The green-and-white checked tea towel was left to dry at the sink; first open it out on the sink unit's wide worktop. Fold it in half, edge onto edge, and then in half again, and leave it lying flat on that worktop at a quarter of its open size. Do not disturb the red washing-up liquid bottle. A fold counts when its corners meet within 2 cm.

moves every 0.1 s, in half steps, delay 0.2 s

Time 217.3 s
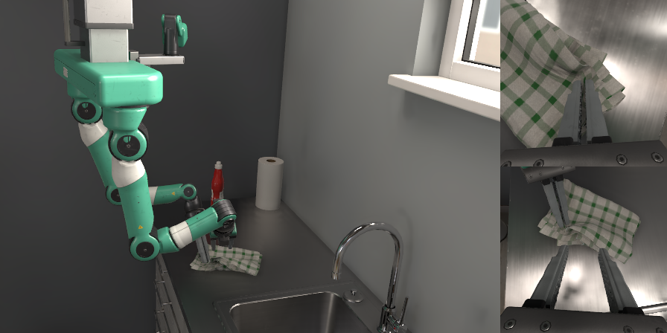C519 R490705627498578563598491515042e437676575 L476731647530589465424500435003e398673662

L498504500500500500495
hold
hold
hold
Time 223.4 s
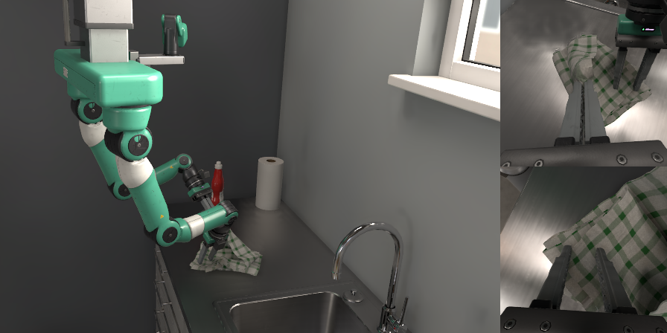C519 R474731650472590534578500563034e447672590 L484703671556570455436502423002e398672671

R505504503
hold
hold
hold
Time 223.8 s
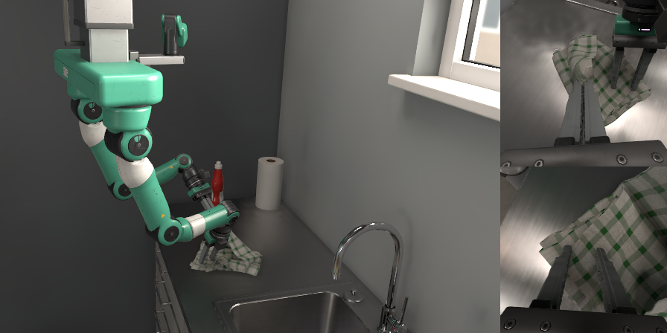C519 R475731650472590534578500563034e448671591 L484703671556570455436502423002e398672671

hold
hold
R500502500
hold
hold
R500502500
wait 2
R500504500500500500491
R500506500500500500490
R500506500500500500490
R498506500500500500495
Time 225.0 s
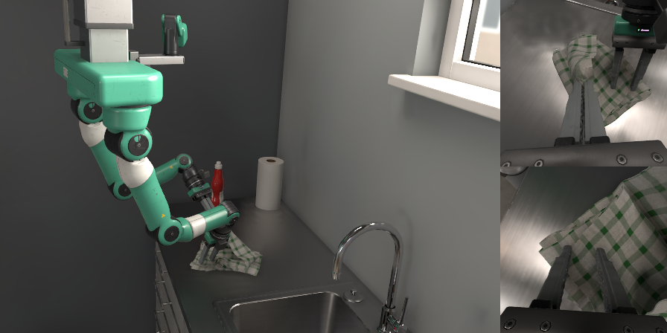C519 R476731650472590534578500563024e448671590 L484703671556570455436502423002e398672671

hold
R498504500500500500492
hold
R500506500498500500495
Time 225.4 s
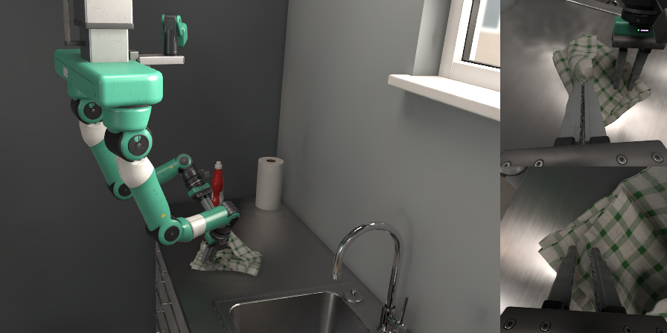C519 R476731650472590534578500563013e448671590 L484703671556570455436502423002e398672671

hold
hold
R500506500500500500500
hold
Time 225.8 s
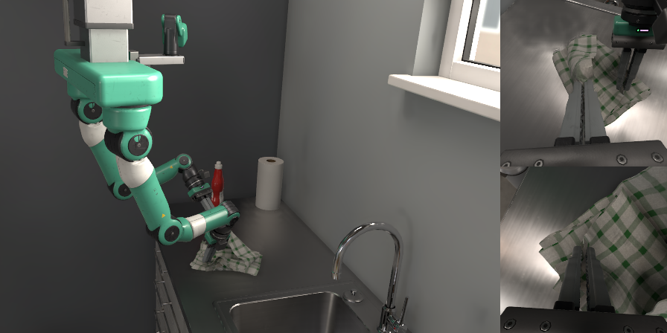C519 R476731650472590534578501563006e448671591 L484703671556570455436502423002e398672671

R500506500500500500495
hold
hold
hold
R498504500
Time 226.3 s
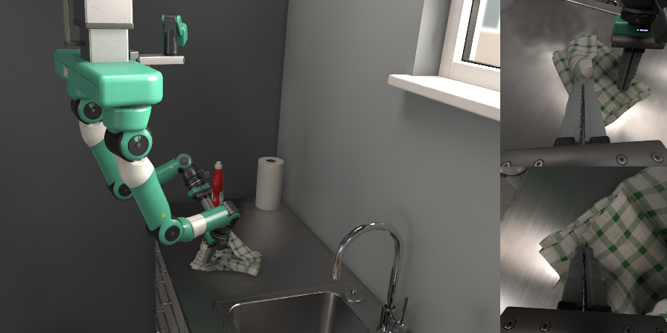C519 R476731650472590534578501563002e448671591 L484703671556570455436502423002e398672671

hold
hold
R498502500
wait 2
R500500500
R500498500
R500494500
R500488500
R500486500
hold
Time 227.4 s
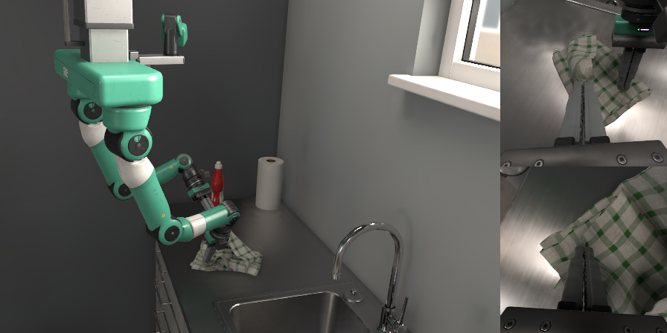C519 R475731650472590534578501563002e448671591 L484703671556570455436502423002e398672671

hold
hold
hold
R501494496502502500500
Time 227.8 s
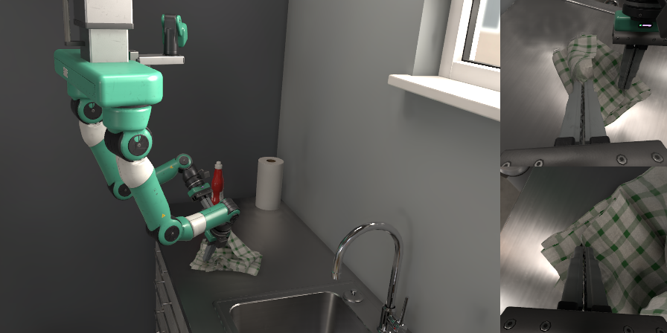C519 R475729650472590534578501563002e448671591 L484703671556570455436502423002e398672671

R502486492504506501500
R504470484507512504500
R507458481511516507500
R507450477514520510500
R507450477514520511500
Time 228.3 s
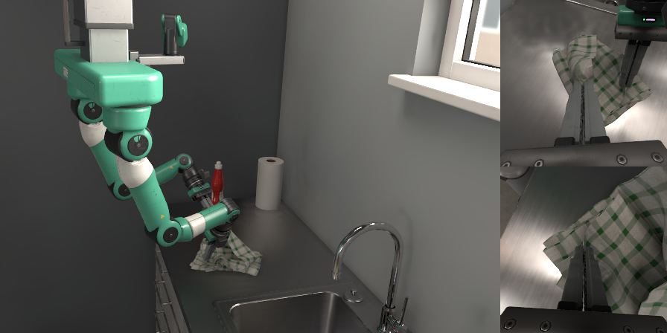C519 R476726649473589537580500560002e446672588 L484703671556570455436502424002e398672671

R507458481512518509500
R506468485509512506500
R504482491505508503500
R501490496
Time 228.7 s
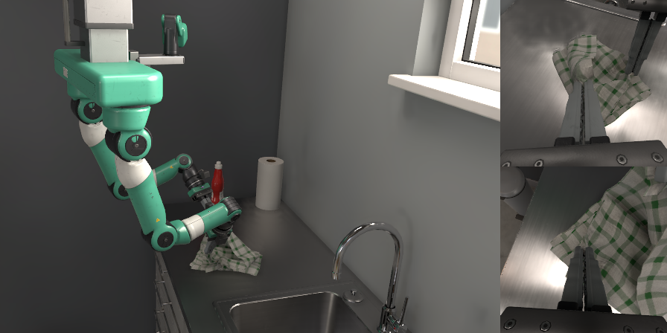C519 R477718645473584547586500550002e445674584 L484703671556570455436502424002e398672671

hold
hold
hold
B501500499
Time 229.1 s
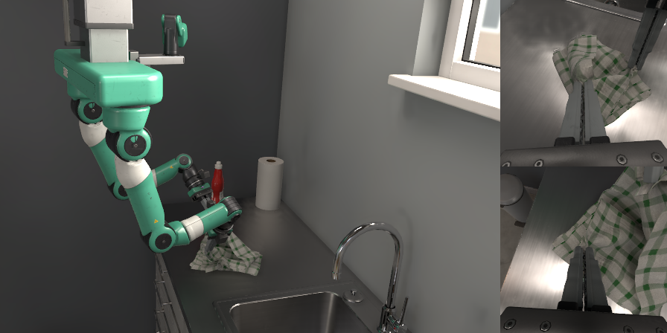C519 R477716644473583549588500548002e444674583 L484703671556570455436502423002e398672671

B505505489
L500500500 B513513472
B521521456
B525524449
B523523453
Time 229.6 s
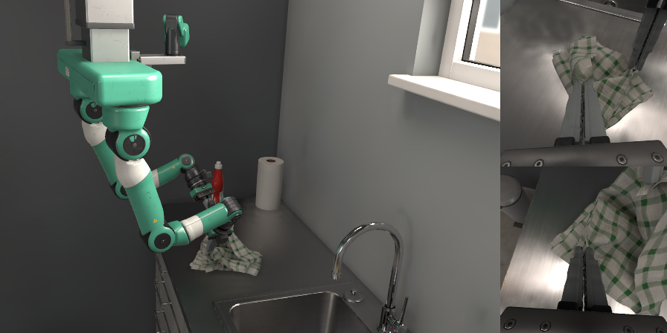C519 R481716645477583551591500542002e444674587 L490703671552570451430502428002e404672678

B516516467
hold
hold
hold
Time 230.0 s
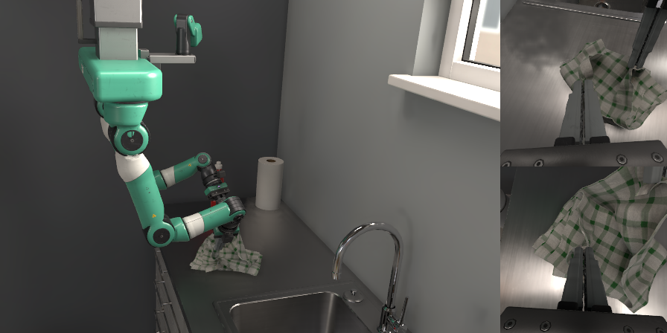C519 R487716648482583553595500532002e443674593 L498703672547570446423502436002e413672687

hold
hold
hold
hold
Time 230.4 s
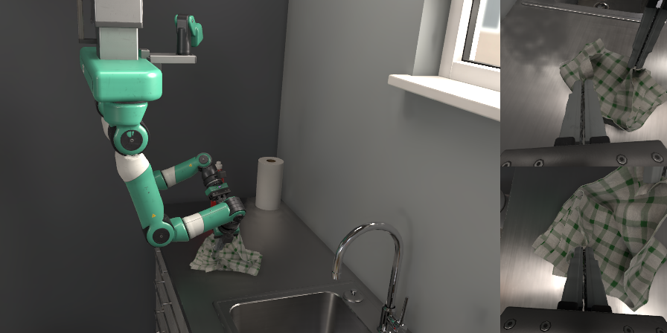C519 R486716647482583553594500533002e443674592 L497703671548570446424502435002e412672687

R502494499502502500500 L500496502
R505488497504504501500 L501490506498500500500
R508476492506510499500 L501482513497498497500
R511466488510514500500 L502472519495498497500
R516452483514518501500 L500464525495498495500
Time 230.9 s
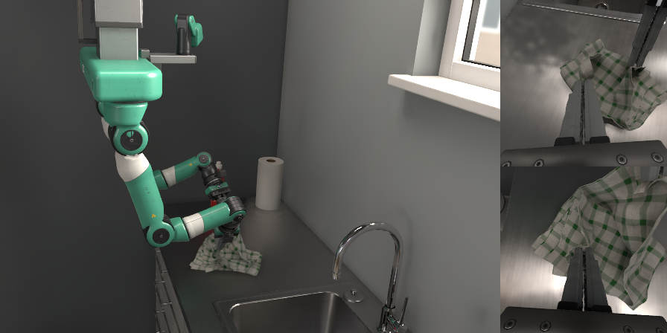C519 R487715646483582554595500531002e443674592 L497702672548569446424502435002e413672687

R521440480518522502500 L501454531493498494500
R526428475522528503500 L501444537491498494500
R529418472526532502500 L502436542489496493500
R532410470529534501500 L502430546490496491500
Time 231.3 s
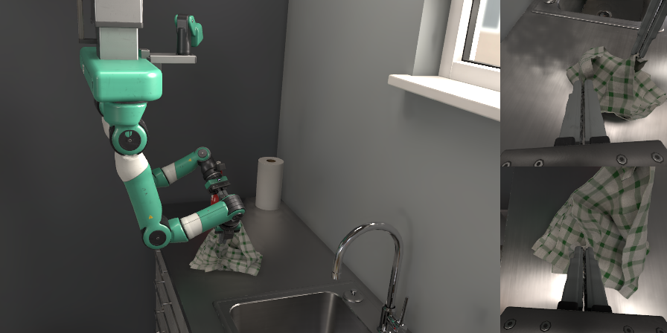C519 R490705643489576564598498519002e442674589 L497695677551566444425502434002e414671690

R534404469529536501500 L501428548490496491500
R535402467529536499500 L503426550488496491500
R536402468529538499500 L503426550488496491500
R536402468530538497500 L503424550488494491500
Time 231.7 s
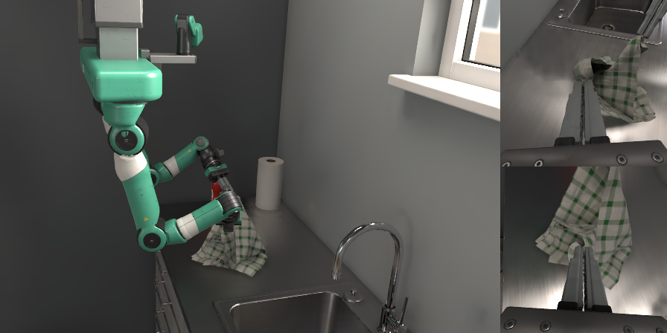C519 R495690638503565576600497498002e440675586 L498683685555560442427501432002e416670695

R536400468530538495500 L501424549488494489500
R538400470530536493500 L505422548488494489500
R541398473529534492500 L507420549488494489500
R546394478529530492500 L514414546488494489500
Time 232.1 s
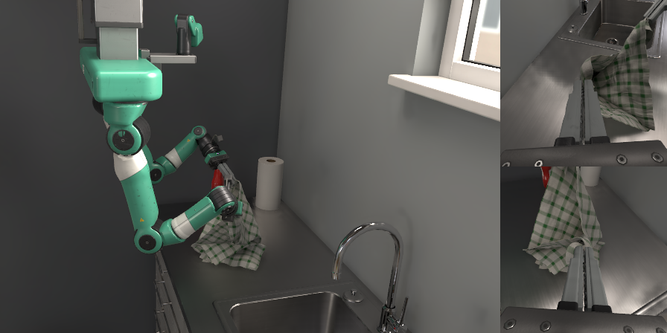C519 R501674633522552583597497477002e439675584 L498670693560552440429501430002e418667701

R553390484527528492500 L518408545487492487500
R558388491527524492500 L523400542487490487500
R563386496527520492500 L527394543485490484500
R569382504525516489500 L533388541486488482500
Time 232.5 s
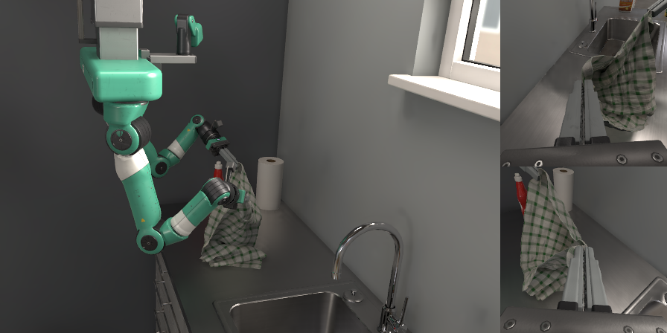C519 R510656629537538585592498461002e444674582 L500655701566544439432500427002e422662708

R574378509525512489500 L540382540484486482500
R577376514523510489500 L542378539484486482500
R576374516523508489500 L545376537484484480500
R578374516521508489500 L545376537486484480500
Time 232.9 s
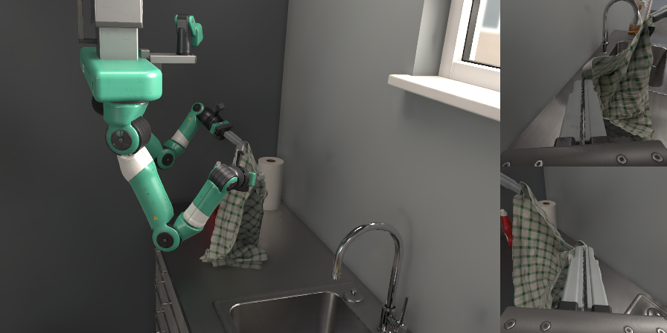C519 R521636631545524586589499453002e457669581 L506636707574532441437500422002e427655715

R578374516521508489500 L547374538486484480500
R578374516522508487500 L547374538487484478500
R578374518522508487500 L546374540487484478500
R578378516522510487500 L547378538487484478500
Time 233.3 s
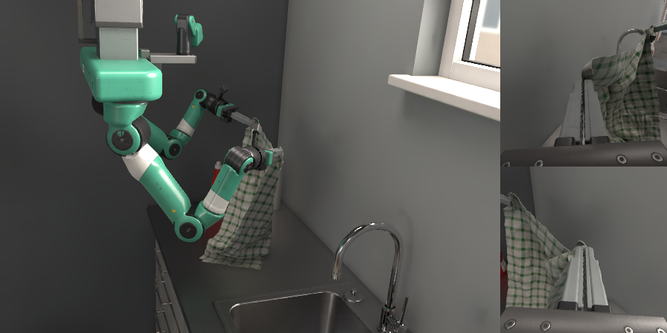C519 R534616633550511586587499450002e472660581 L514616714581519445444500417002e432647720

R580382519521510489500 L549382538489484479500
R582394519519512490500 L552392539490482481500
R583404522514512491500 L556404540490480481500
R585418524512514493500 L563418539492476484500
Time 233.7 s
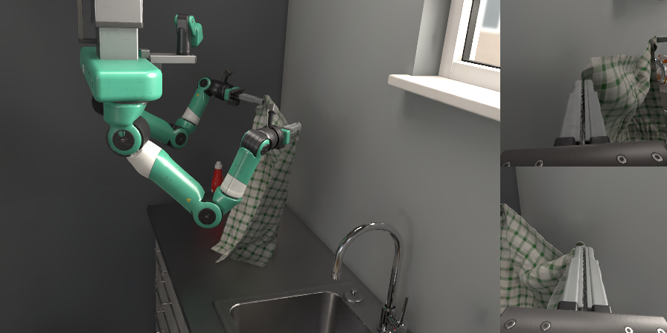C519 R548596637554497584584500446002e483649584 L522596720587506452451501413002e438637724

R584430528510516494500 L569432539493474486500
R587446531507518496500 L574446542496472489500
R589460533505520497500 L581456542498470491500
R591470534502520499500 L584468543497468493500
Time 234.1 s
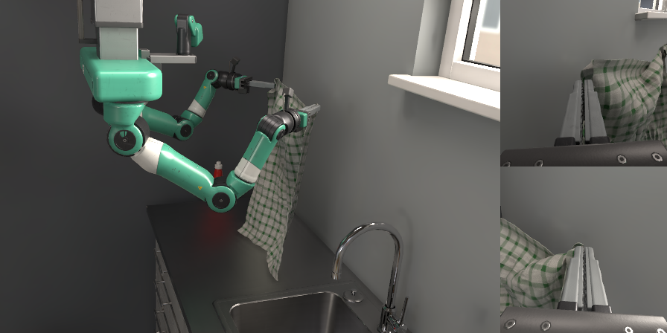C519 R561583641560490579580500440002e490639589 L533584727593497463463500407002e443630724

R590478536500520498500 L588476544497468495500
R590482536498520500500 L588480544499468496500
R573488532498518500500 L572484535499472496500
R545494519
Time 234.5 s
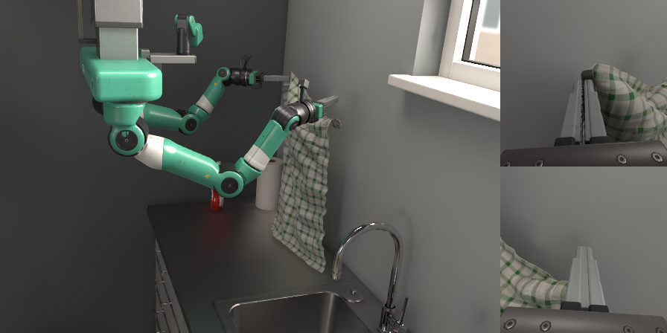C519 R576578647568489572573500432000e494630595 L547579734598493480480500402002e448622721

hold
hold
hold
L502500500
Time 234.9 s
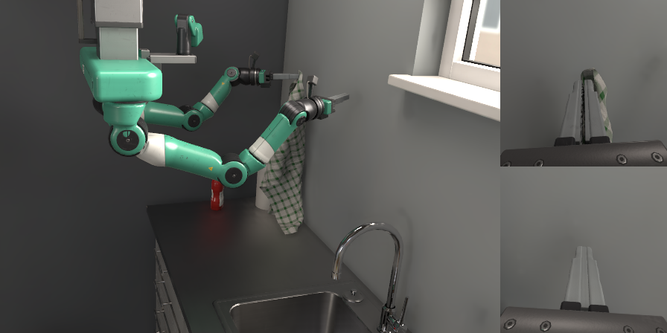C519 R582578649572489569569500428000e495626598 L552578736599492488487500401002e451620719

hold
hold
R500500500 L500500500
hold
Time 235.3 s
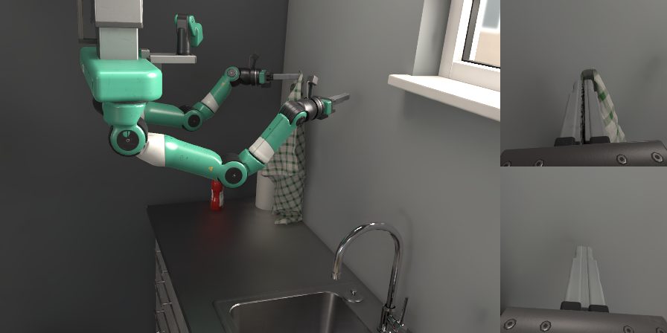C519 R582578649572489569569500428000e495627598 L553578736599492488487500401002e451620719

hold
hold
hold
hold
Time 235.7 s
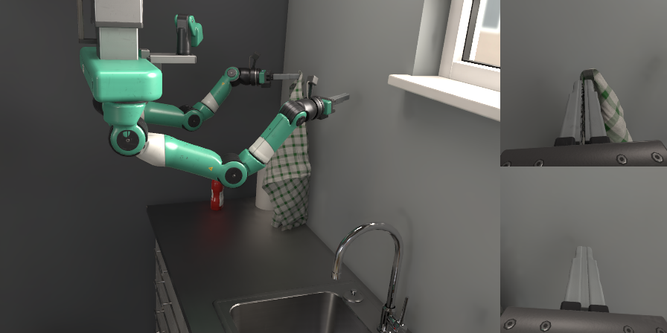C519 R582578649572489569569500428000e495627598 L553578736599492487487500401002e451620719

hold
hold
hold
hold
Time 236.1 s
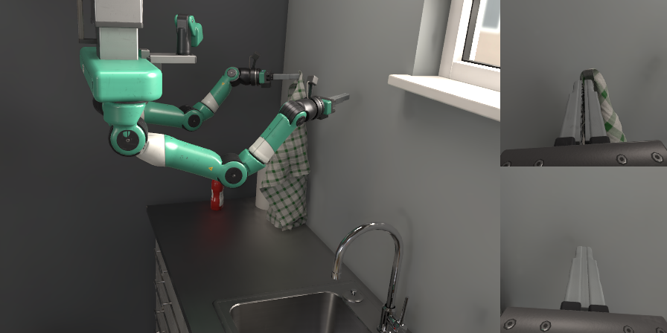C519 R582578649572489569569500428000e495627598 L553578736599492487487500401002e451620719

hold
hold
hold
hold
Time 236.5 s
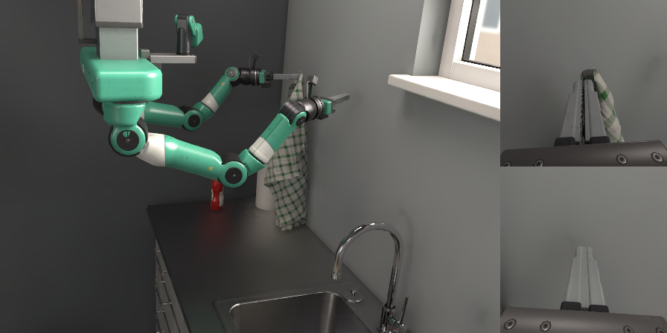C519 R582578649572489569569500428000e495627598 L553578736599492487487500401002e451620719

hold
hold
hold
hold
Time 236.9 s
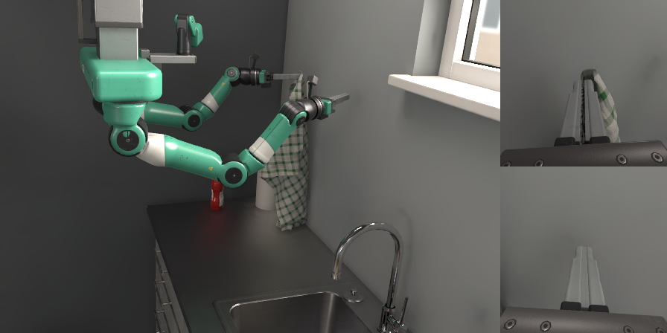C519 R582578649572489569569500428000e495627598 L553578736599492487487500401002e451620719

hold
hold
hold
hold
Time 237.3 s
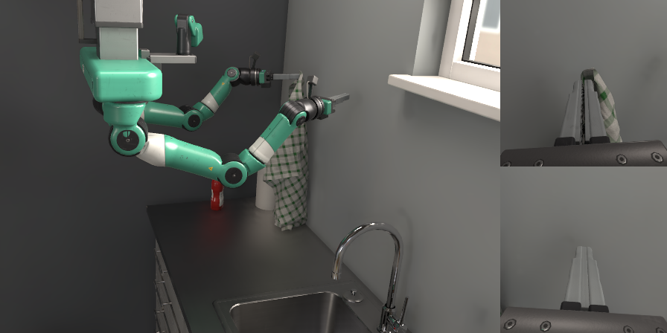C519 R582578649572489569569500428000e495627598 L553578736599492487487500401002e451620719

hold
hold
hold
hold
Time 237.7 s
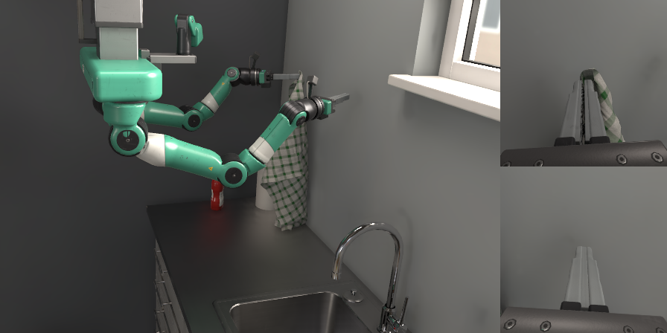C519 R582578649572489569569500428000e495627598 L553578736599492487487500401002e451620719

hold
hold
hold
hold
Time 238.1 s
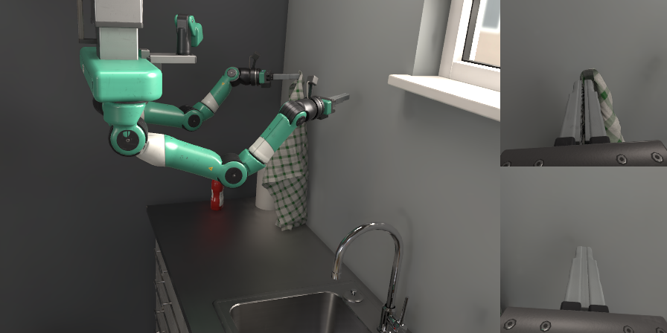C519 R582578649572489569569500428000e495627598 L553578736599492487487500401002e451620719

hold
hold
hold
hold
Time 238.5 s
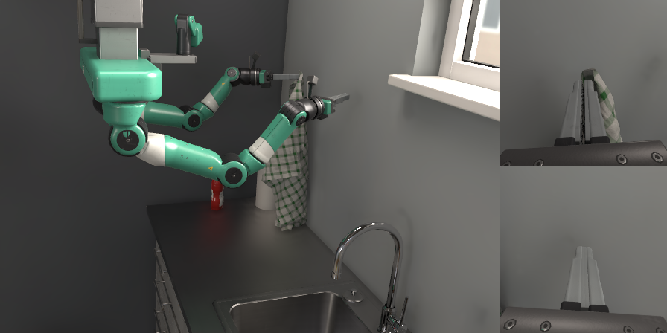C519 R582578649572489569569500428000e495627598 L553578736599492487487500401002e451620719

hold
hold
hold
R497508503500498500500
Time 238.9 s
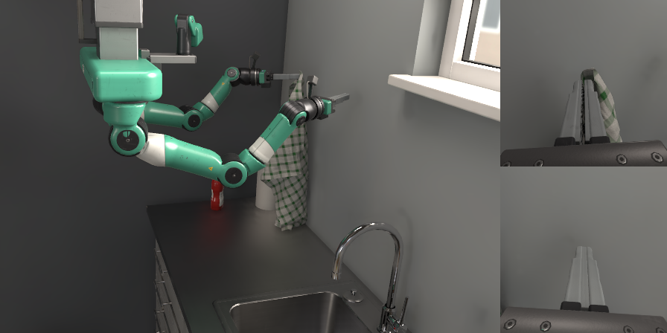C519 R582578649572489569569500428000e495627598 L553578736599492487487500401002e451620719

R492520506500496500510
R487538511500492502500
R480556516498488501523
R472578522497484503500
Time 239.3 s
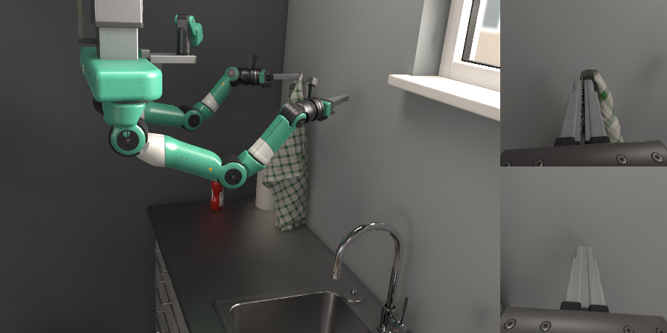C519 R581581651570490571571500430016e494629598 L553578736599492487487500401002e451620719

R467596527495480503514
R462608532495476503500
R459614535495474503513
R457618535497474503500
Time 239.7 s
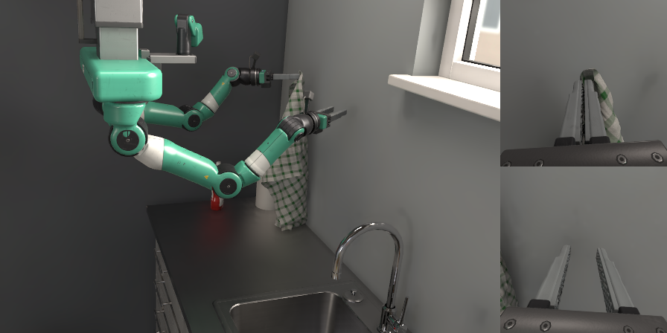C519 R576595654563492577577500437037e490637597 L553578736599492487487500401002e451620719

R457618535497474503500
R457618535495474503500
R457618535495474503500
R457618535495474503500
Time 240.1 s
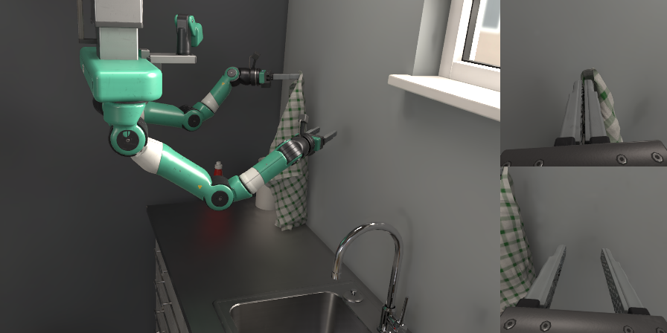C519 R568617661550495587587500450050e485646596 L553578736599492487487500401002e451620719

R457618533495474503500
R459616533495474503500
R460610532493476503500
R464598529496478501500
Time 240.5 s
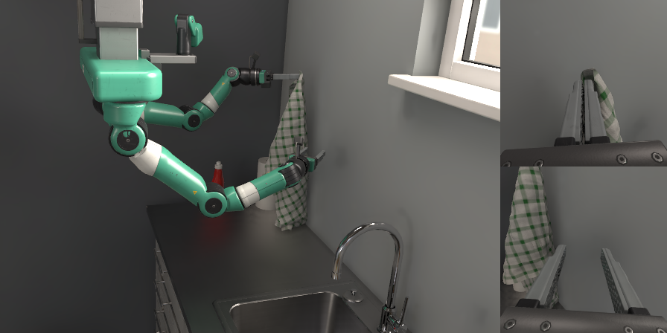C519 R562634666538498592592500462050e481650596 L553578736599492488487500401002e451620719

R470582524496482501500
R477562517498486501500
R485542513
R490524508498494501500
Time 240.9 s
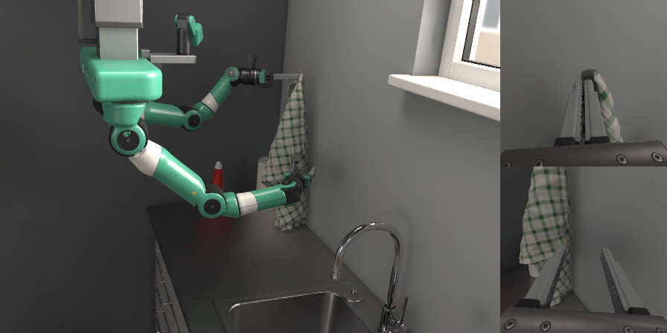C519 R556649670527500596596500473050e481650597 L553578736599492488487500401002e451620719

hold
hold
hold
hold
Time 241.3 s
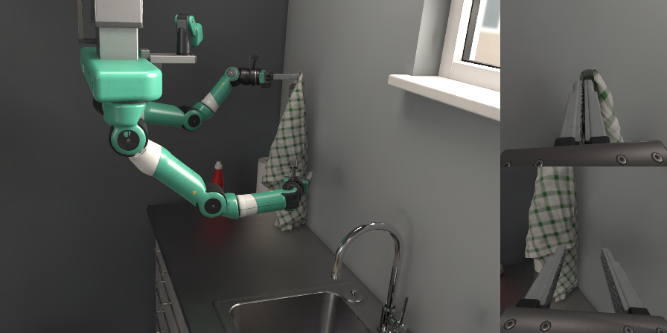C519 R555651671525501597597500475050e481650597 L553578736599492487487500401002e451620719

hold
hold
hold
hold
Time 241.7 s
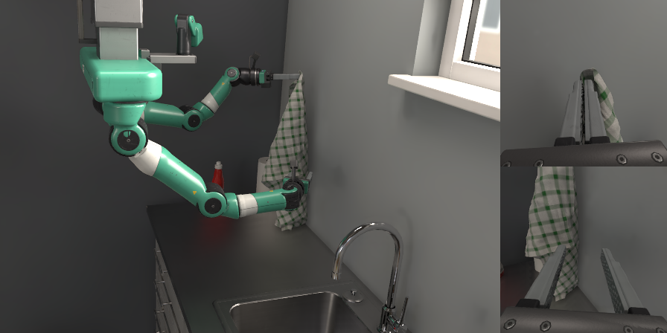C519 R555651671525501597597500475050e481650597 L553578736599492487487500401002e451620719

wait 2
R499500498 L497498497500502500500
R495502497500498500500 L491498494500504500500
R487502495500496500500 L484496490500508500500
R481502493500494500500 L479496485500512500500
R476502490502490499500 L470494479500516500500
